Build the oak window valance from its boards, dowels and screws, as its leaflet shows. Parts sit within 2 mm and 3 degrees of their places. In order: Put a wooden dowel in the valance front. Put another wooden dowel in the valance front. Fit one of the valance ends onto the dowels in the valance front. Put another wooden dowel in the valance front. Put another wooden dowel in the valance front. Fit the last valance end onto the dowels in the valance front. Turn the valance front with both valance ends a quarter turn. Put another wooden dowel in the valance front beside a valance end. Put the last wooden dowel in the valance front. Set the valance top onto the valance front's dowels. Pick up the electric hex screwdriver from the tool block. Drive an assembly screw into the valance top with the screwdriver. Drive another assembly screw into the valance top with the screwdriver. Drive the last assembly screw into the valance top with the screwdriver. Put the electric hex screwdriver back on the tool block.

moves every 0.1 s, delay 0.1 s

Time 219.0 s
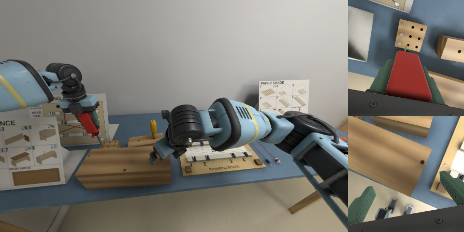C535 R491592322473590533578500563110e583554308 L406583352499600500599501516042e384530277

hold
hold
hold
hold
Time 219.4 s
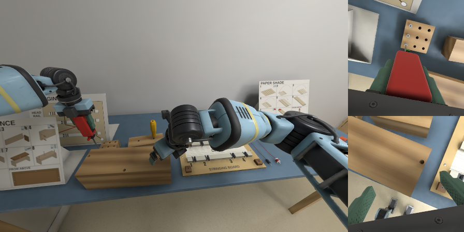C535 R491592322473590533578500563110e582554308 L403586350499600500599501516042e382531276

hold
hold
L500498500
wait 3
L500502500
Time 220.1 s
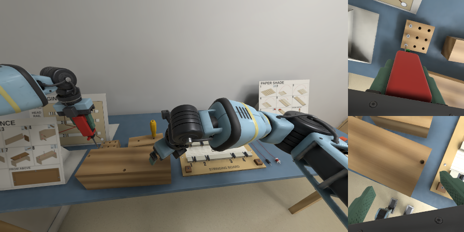C535 R491592322473590533578500563110e582554308 L403585351499600500599501516042e382531276

L500505500499501500500
L500506500
L500504500
L500504500
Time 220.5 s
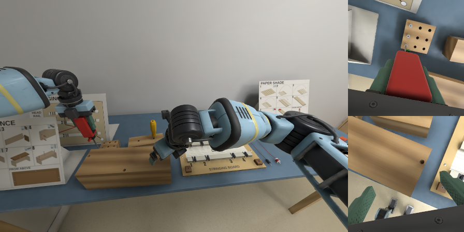C535 R491592322473590533578500563110e582555308 L403588351499600499599501515042e382532277

L500504499
L500504499
L500504500
hold
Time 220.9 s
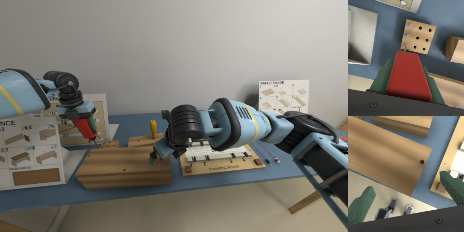C535 R491592322473590533578500563110e582555308 L403589351499600500599501515042e382533277

hold
L499502500
L499500500
L500499500
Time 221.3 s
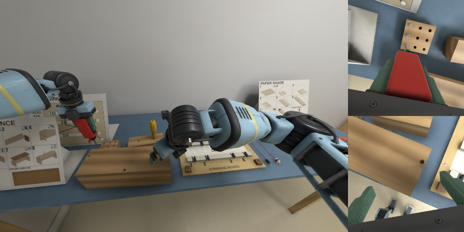C535 R491592322473590533578500563110e582555308 L403589351499600499599501515042e382533277

hold
hold
hold
L500497500
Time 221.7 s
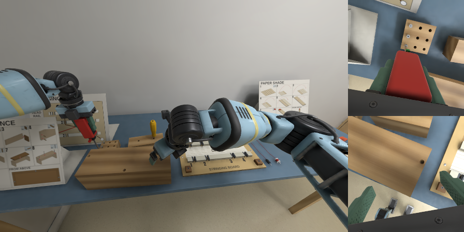C535 R491592322473590533578500563110e582555308 L403589351499600499599501515042e382533277

L500494500
L500490500
L500486500
L500482499
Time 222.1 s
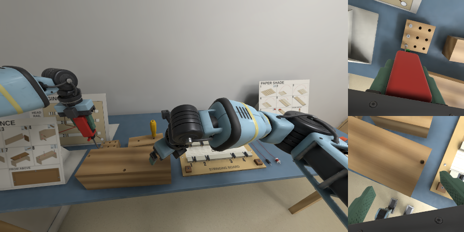C535 R491592322473590533578500563110e582554308 L403585351499600499599501515042e383531277

L501480499
L501479500
L501480500
L500487500
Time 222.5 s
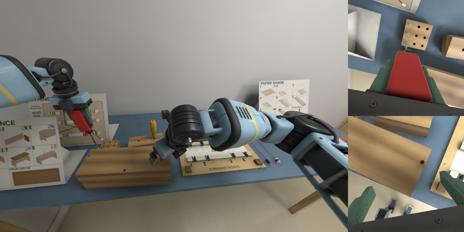C535 R491592322473590533578500563110e582554308 L403578351499600499599501515042e383529276

Le501495498
hold
hold
R498504500500495500460 L500486500
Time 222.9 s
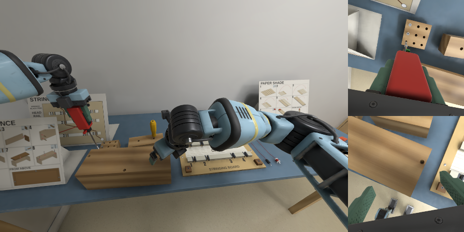C535 R491592322473590533578500563110e582555308 L403576351499600500599501515042e384527276

R495507500499490499460 L500472500
R492511500499487499460 L501459499
R491514499499484498460 L502454496
R491514500498484498460e497504501 L504458483
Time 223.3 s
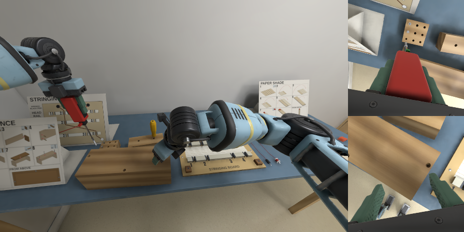C535 R489596322470591527567500575070e582556308 L403563350499600499599501515042e386523277

R492514500498486499460e497503501 L505471468
R493513499499490499460e497506500 L505489460
R495512499500493499466 L506503462
R498508500 L504513475
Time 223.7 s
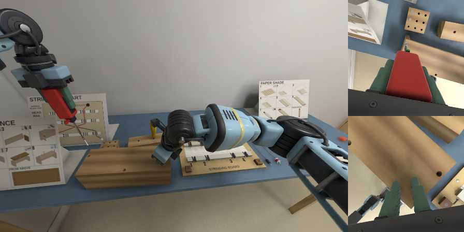C535 R485602323467592520551500586012e580558309 L405553337499600500599501515042e381518269

L502516489
L501511497
L501504499
hold
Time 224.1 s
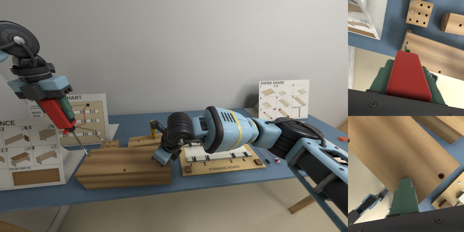C535 R485603323467593519550500587000e580560308 L406558332499600499599501515042e375520264

hold
R503504499499499500500 L502500499
R505509499 L503502498501500500500
R504510499 L503503498
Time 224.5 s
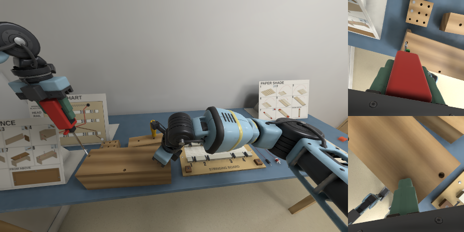C535 R486605322467593518549500587000e581560308 L407559332499600500599501515042e375520264

R501509499 L501503498
R500508499 L500506499e500498499
R500512499 L500510500
R500514499 L500511501
